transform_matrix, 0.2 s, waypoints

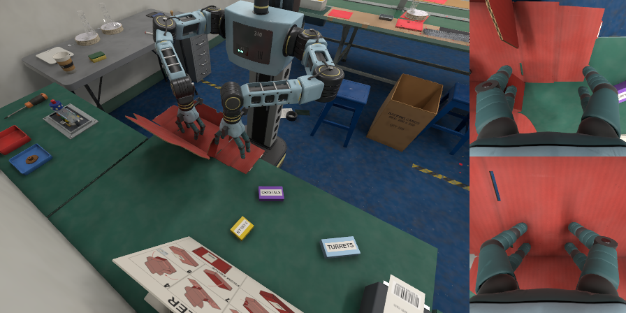R 513 -47 817, 0 0 -100, 0 100 0, 60, tips 19 -38 131, 19 39 131, -19 37 131, -19 -37 131. L 522 177 873, 0 0 -100, 2 100 0, 105, tips 18 60 132, 19 -61 132, -19 -62 132, -19 61 132. Base. Camera 968 498 1489, -51 -36 -78, -56 83 -1
right matrix: -1.000 -0.005 0.003 0.513 -0.005 1.000 0.002 -0.047 -0.003 0.002 -1.000 0.817; gripper: 0.060; thumb: 0.019 -0.038 0.131; index: 0.019 0.039 0.131; middle: -0.019 0.037 0.131; ring: -0.019 -0.037 0.131
left matrix: -1.000 0.020 0.005 0.522 0.020 1.000 -0.003 0.177 -0.005 -0.003 -1.000 0.873; gripper: 0.105; thumb: 0.018 0.060 0.132; index: 0.019 -0.061 0.132; middle: -0.019 -0.062 0.132; ring: -0.019 0.061 0.132
base: 0.000 0.000 0.000

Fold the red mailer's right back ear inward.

right matrix: -1.000 -0.006 0.003 0.509 -0.006 1.000 -0.004 -0.049 -0.003 -0.004 -1.000 0.819; gripper: 0.082; thumb: 0.019 -0.057 0.131; index: 0.019 0.054 0.132; middle: -0.019 0.060 0.130; ring: -0.019 -0.056 0.131
left matrix: -1.000 0.019 -0.002 0.512 0.019 1.000 -0.002 0.163 0.002 -0.002 -1.000 0.902; gripper: 0.088; thumb: 0.018 0.050 0.131; index: 0.019 -0.051 0.131; middle: -0.019 -0.052 0.131; ring: -0.019 0.051 0.131
base: 0.000 0.000 -0.001
